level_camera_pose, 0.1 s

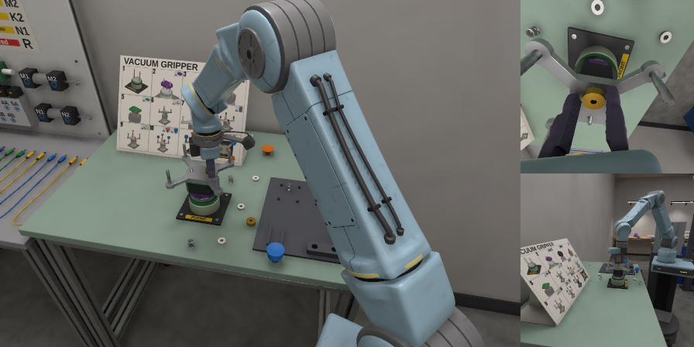R -111 513 649, 0 100 -1, 23 -1 -97, 31. Base. Camera 651, 1 62 78, 100 -2 0
R472628412500600499523499403031 B500500500

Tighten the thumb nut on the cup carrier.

R474628413500600499567499426031
